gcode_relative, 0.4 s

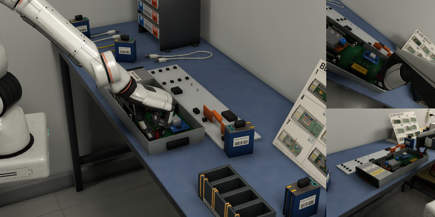R 516 -119 932, 6 1 -100, 98 18 6, 0, tips 20 52 177, 23 82 178, 9 64 89, -15 61 80, -31 59 73. Base. Camera 286 -1494 1805, 16 86 -49, 98 -19 -2

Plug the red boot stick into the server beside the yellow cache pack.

G91 G1 X0.0 Y0.0 Z0.0 A0.0 B0.0 C0.0 S4.5
M100 (thumb) 0.2 -3.4 0.4
M100 (index) -1.1 3.3 0.2
M100 (middle) 0.0 0.0 1.6
M100 (ring) 0.2 -0.7 1.3
